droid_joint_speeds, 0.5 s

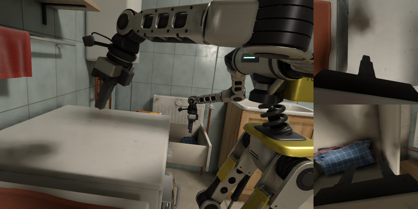R joints 141 141 -142 82 -127 74 -26, 132 -589 672, 0 0 -100, -16 -99 0, 64. L joints 96 39 -93 83 -95 71 24, 590 183 1001, 37 -14 -92, -36 -93 0, 0. Torso joints 406. Base. Camera 486 688 1120, -8 -97 -22, -99 7 8

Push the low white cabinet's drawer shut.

[0.08, -0.11, 0.06, -0.31, 0.36, 0.15, -0.30, 0.42, 0.00, 0.00, 0.00, 0.00, 0.00, 0.00, 0.00, 1.00, 0.000, 0.000, 0.000, 0.000]
